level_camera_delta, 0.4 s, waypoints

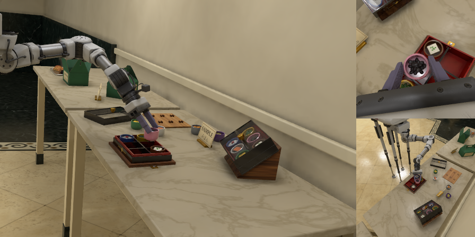R -51 440 1499, 65 73 -23, -33 0 -94, 55. Base. Camera 543, 3 25 97, 99 -11 0

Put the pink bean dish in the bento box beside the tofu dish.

R501502499500500500490 B500500500
